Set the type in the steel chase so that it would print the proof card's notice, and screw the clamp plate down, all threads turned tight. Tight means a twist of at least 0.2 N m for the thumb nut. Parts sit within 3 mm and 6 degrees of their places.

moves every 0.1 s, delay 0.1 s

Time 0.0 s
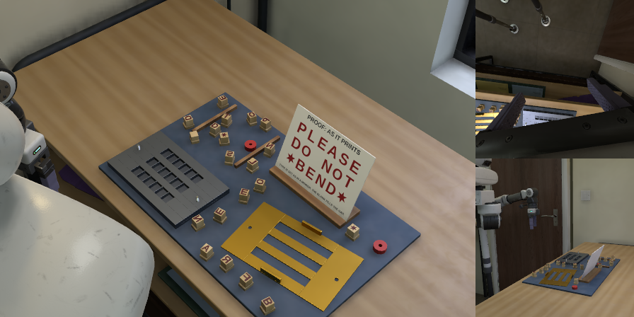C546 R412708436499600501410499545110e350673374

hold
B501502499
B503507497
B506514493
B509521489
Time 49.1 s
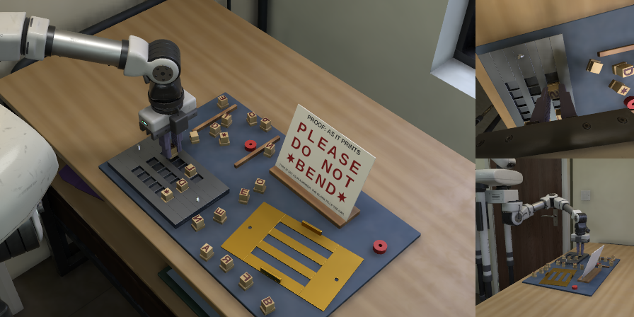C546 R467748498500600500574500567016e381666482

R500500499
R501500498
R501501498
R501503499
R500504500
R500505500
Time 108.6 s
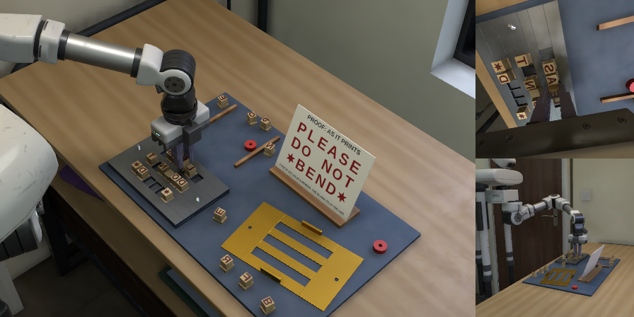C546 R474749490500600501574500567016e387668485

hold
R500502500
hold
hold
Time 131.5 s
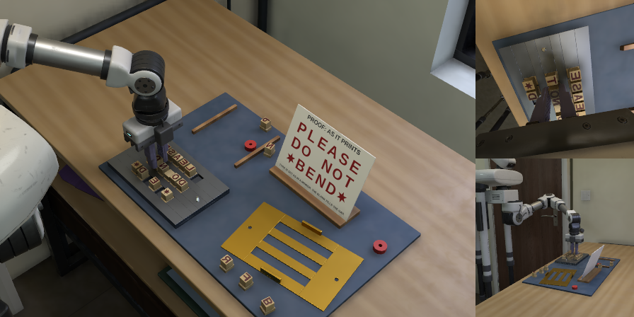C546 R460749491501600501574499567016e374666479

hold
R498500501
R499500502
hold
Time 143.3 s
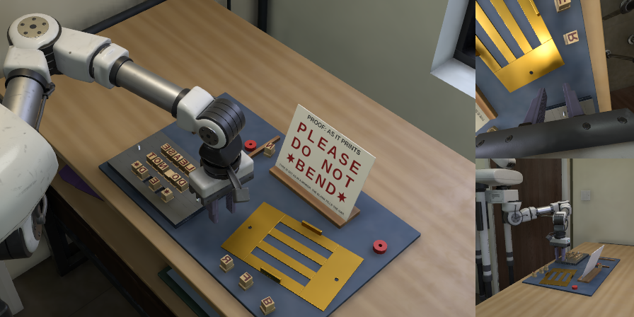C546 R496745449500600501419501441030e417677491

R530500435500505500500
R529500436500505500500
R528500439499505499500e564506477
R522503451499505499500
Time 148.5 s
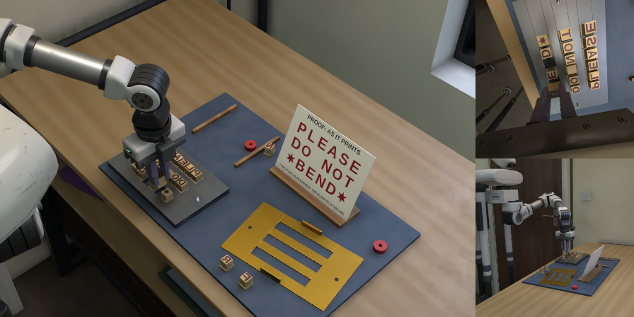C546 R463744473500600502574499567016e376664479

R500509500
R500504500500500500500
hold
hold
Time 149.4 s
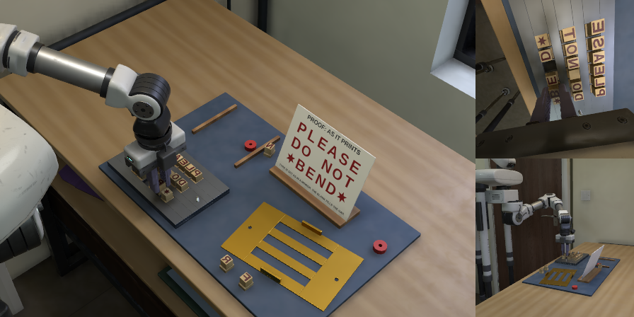C546 R463749473500600501574499567016e376666480

R500503500
hold
hold
R500500500
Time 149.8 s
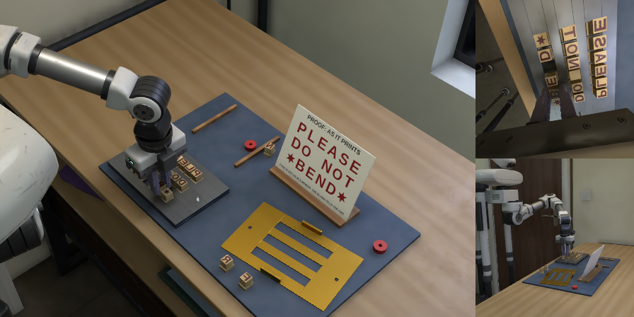C546 R463750473501600501574499567016e376666480

hold
R500501500
R500504500
R500505500500500500514
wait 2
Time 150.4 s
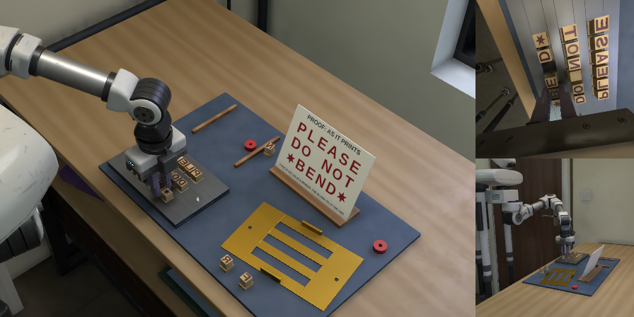C546 R463751473501600502574499567016e377667480

hold
hold
hold
hold
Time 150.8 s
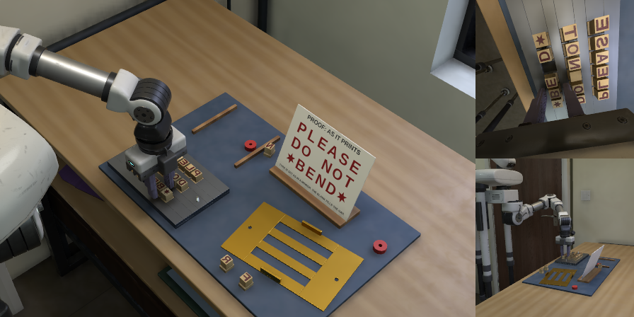C546 R463751473500600502574499567030e377667480

hold
R500488500
R501477501
R508480505499499500500
R518492510498497499500
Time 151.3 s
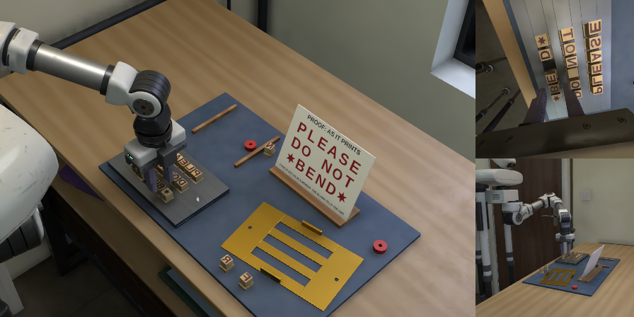C546 R464745474501600501574499567030e377664479

R535500520497494498500
R548501527497492497500
R556500531497491496500
R558500533497491496500
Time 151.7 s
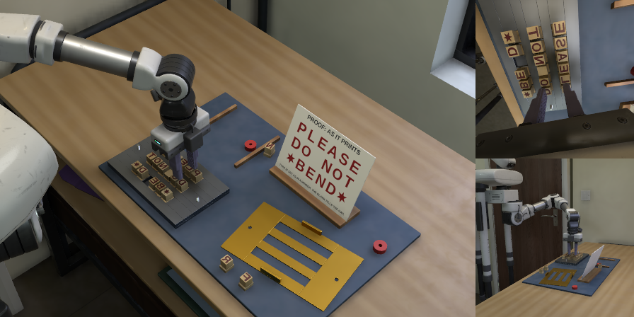C546 R478745482503600497568499573030e386666484

R559500534497491496500e547519515
R559500534497491495500e547520512
R558500533497491495500
R554501531497491495500
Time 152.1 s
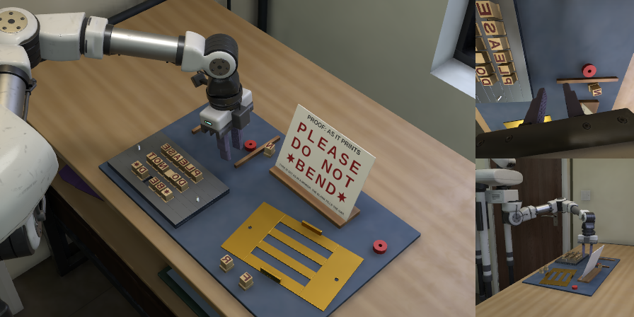C546 R502744495510599493559500581030e404673490

R543503524498493496500
R530506517499495497500
R516507509
R507506503
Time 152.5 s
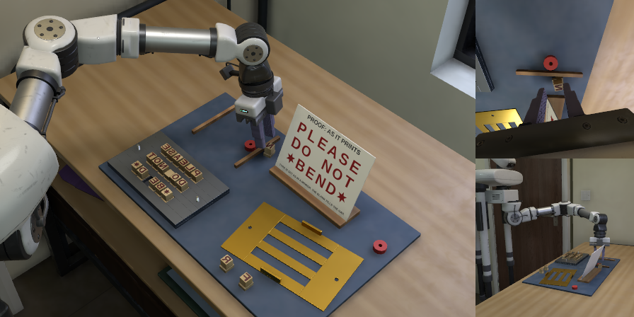C546 R517745503515598491552500586030e420678491

hold
R500501500
hold
hold
hold
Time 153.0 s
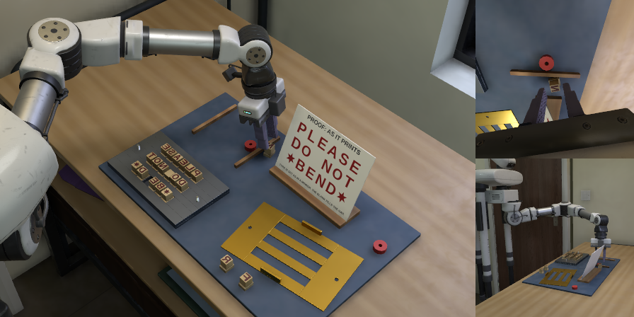C546 R518747504515598491551499586030e421679491

R501507499500502500500
R503513498500503500500
R503514498500503500500
R502509499
R500504500
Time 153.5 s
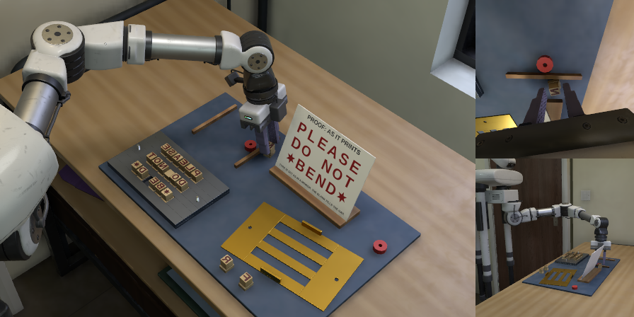C546 R519751503515598491554499584030e422681491

R500502500
hold
R500500500500500500470
hold
hold
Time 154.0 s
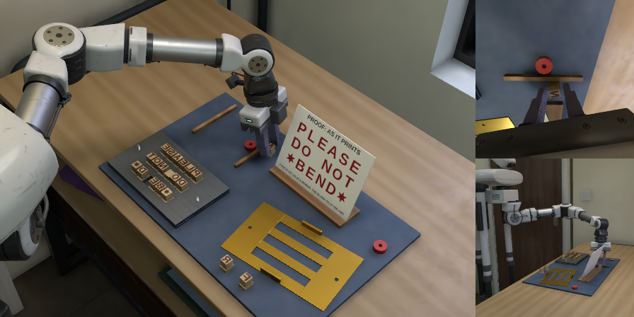C546 R519752503515598491554499584030e422682491

hold
hold
hold
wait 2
R498490501
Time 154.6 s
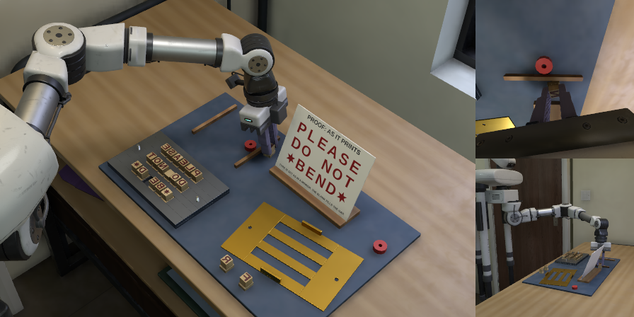C546 R519752503515598491554499584016e422682491

R495480501
R487474499500501500500
R476476494500503500500
R459484487500505500500
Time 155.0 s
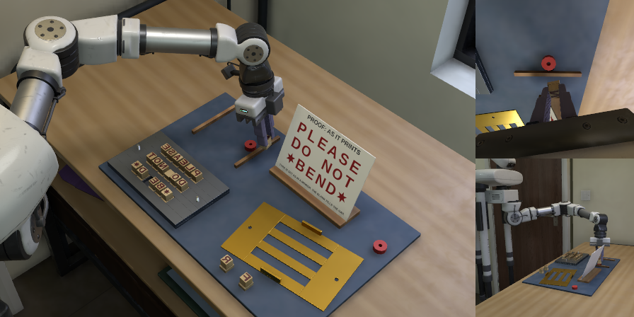C546 R516744503515598491555499583016e420678491

R446493480500506500500
R437499476499507500500
R435500474499508500500e437497487
R434500474499509501500e438500483
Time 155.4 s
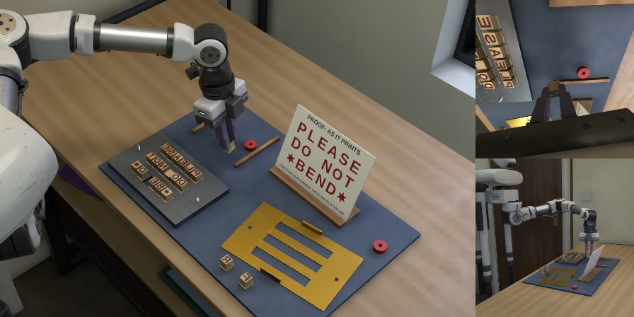C546 R491741494514598490563499578016e393673488

R435500474500509501500e439499478
R436500474499508500500
R439500476499508500500
R452500481499506500500
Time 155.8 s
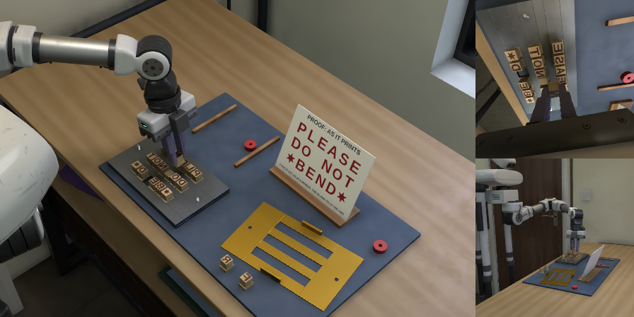C546 R468742485513598489570499571016e375673481

R467502487500505501500
R484509493
R494515497
R499514500
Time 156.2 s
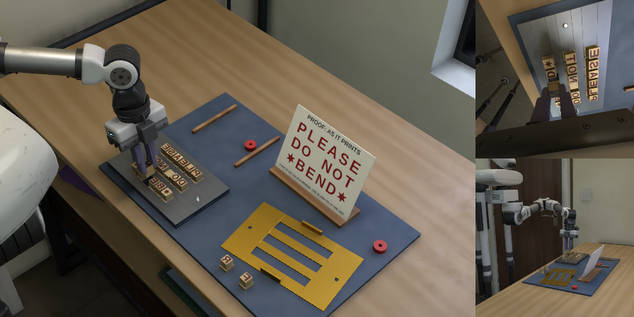C546 R456744481511599488574500567016e362673473

R500509501
R500504500
hold
hold
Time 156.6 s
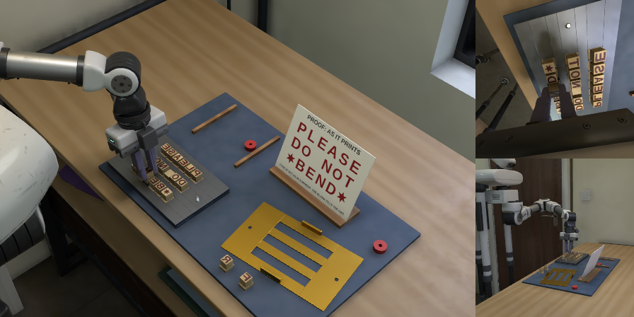C546 R456747481511599488574500567016e362674473

hold
R500502501
R500503501
R500505500
R500505500
R500504500
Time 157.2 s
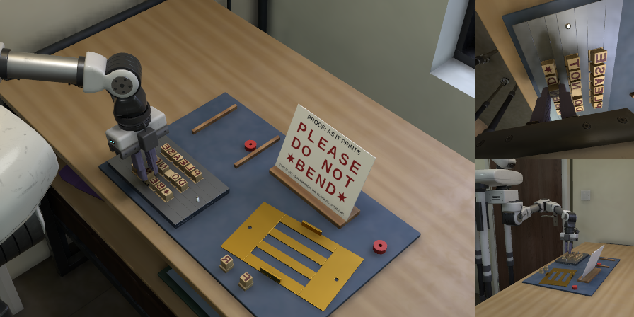C546 R456748481511599488574500567016e362675473

R500502500
hold
hold
R500500501
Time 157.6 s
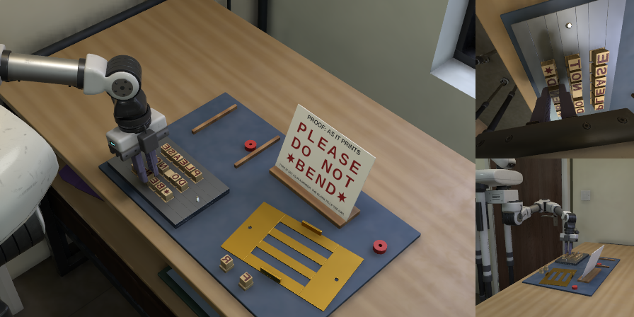C546 R457749481511599488574500567016e362675473

hold
R499499501
R499499500500500500500
R499499499
R500500499
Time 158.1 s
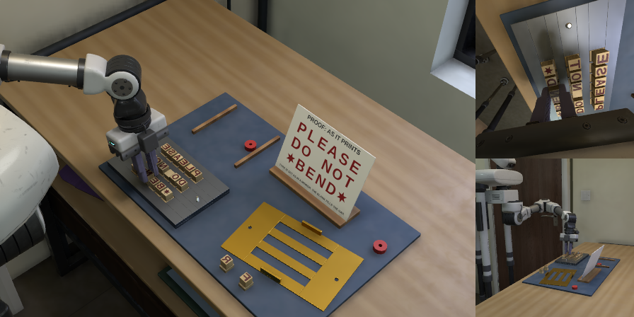C546 R456749481512599488574500567016e362676473

R501500500
R501500501
R500500501
R499501500
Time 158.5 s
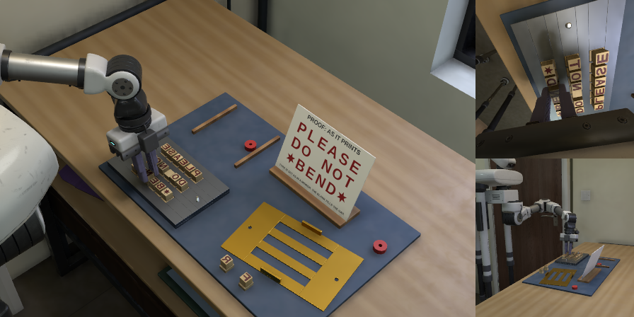C546 R457749481511599488574500567016e362675474

hold
R500501500
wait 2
R500502500
R500504500500500500514
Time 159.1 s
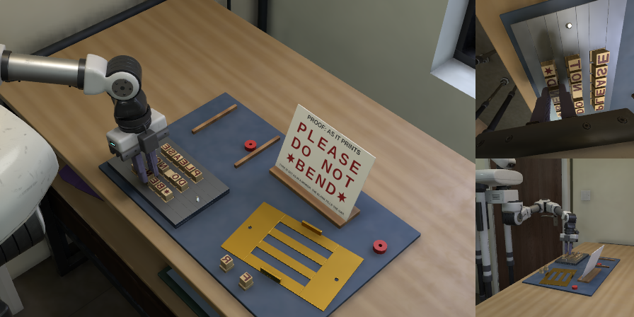C546 R457749481512599488574500567016e362676473

R500504500
hold
hold
hold
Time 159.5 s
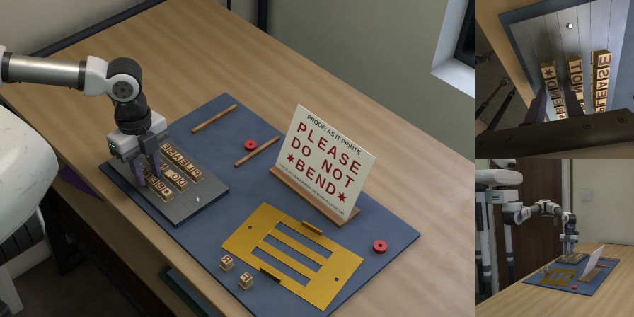C546 R457750481512599488574500567030e362676474

hold
R500489500
R501479500500501500490
R507481497501508500500
R516492493501518501500
R530499488501533501500
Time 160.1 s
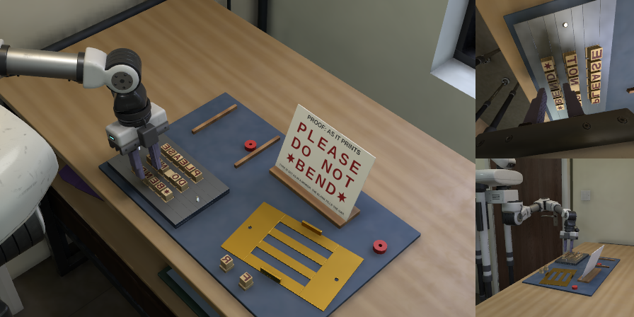C546 R458744480511599488579499562030e365673475

R542501485502545501500e551507531
R549501481503553500500e564509532
R551500481504555500500e567506527
R551500481504556499500e567505521
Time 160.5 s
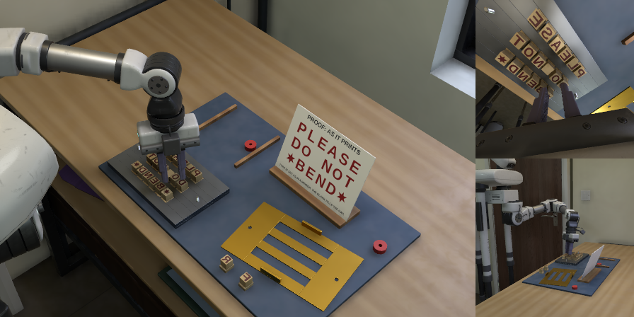C546 R472745474502599486599500513020e382675484

R552500481503556498500
R552500482503555498500
R553500482503555497500
R553500482503556497500
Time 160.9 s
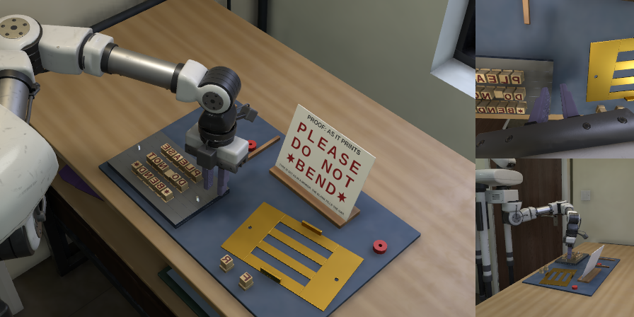C546 R496744466494600494575500433020e415677491

R553500482502556496500
R553500482501556496500
R554500481500556496500
R553500481500555496500
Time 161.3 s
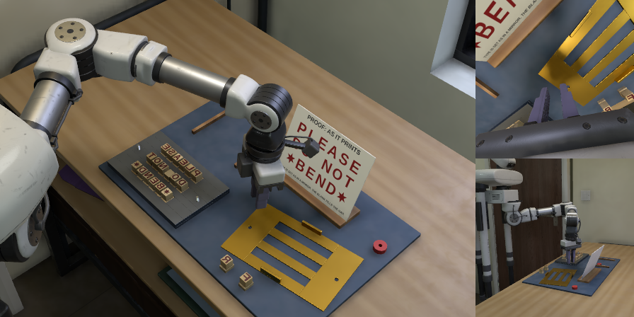C546 R517744458496600500507500400020e437680488

R550501482499552496500
R540508486499541497500
R527515490499528498500
R513515495500514499500
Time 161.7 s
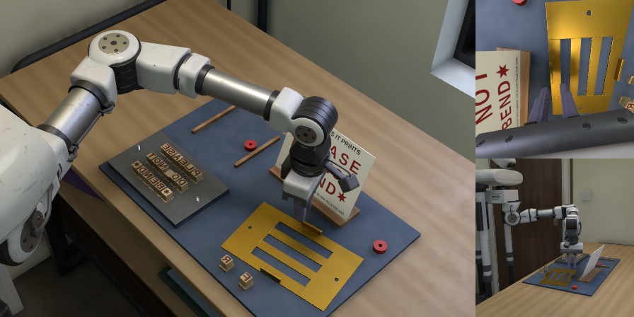C546 R534745452500600501449501414020e450682484

R504509499500505499500
R500504500
hold
R500501500500500500500
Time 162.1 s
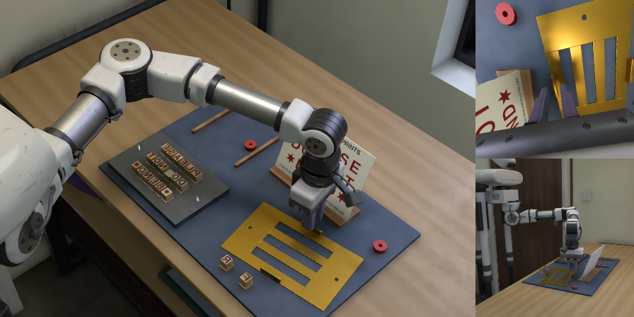C546 R537749451501600500439501421020e453685483

hold
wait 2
R500504500
R500508500
R500512500
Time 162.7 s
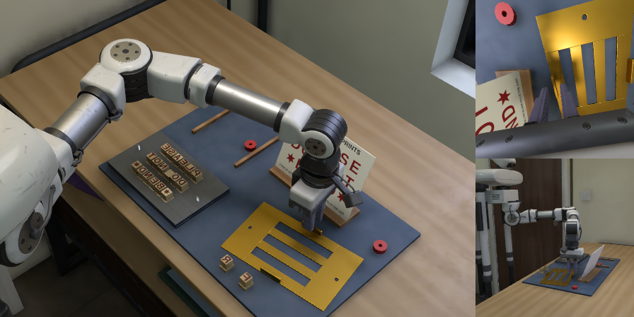C546 R537751451501600500439501421020e453685483

R500512500
R500510500
R500507500
hold
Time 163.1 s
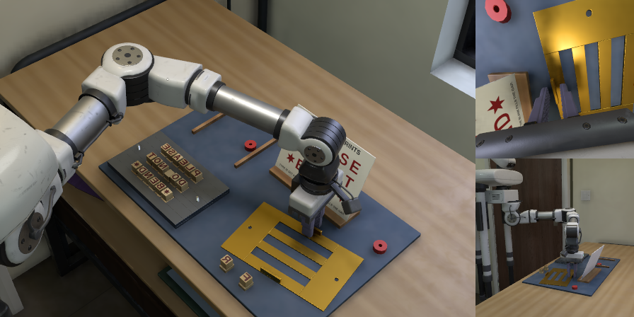C546 R537755451501600501439501421020e453687483

hold
R500501500
R500500500500500500480
R500499500
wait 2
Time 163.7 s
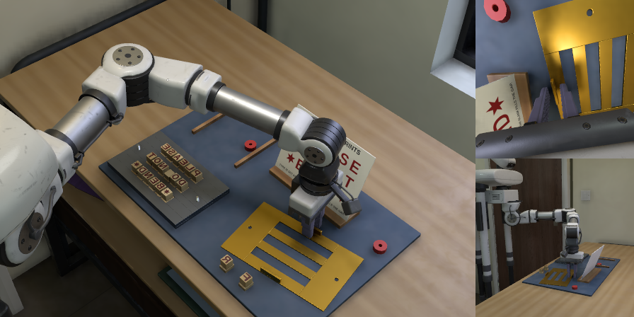C546 R537755451501600501439501421020e453687483

hold
hold
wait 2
R500489500
R500478500
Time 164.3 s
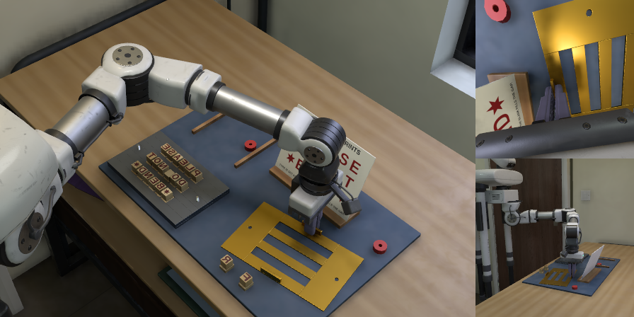C546 R537754451501600501439501421005e453687483

R500469500
R499470500
R493481504499501500500
R486492511e483499507
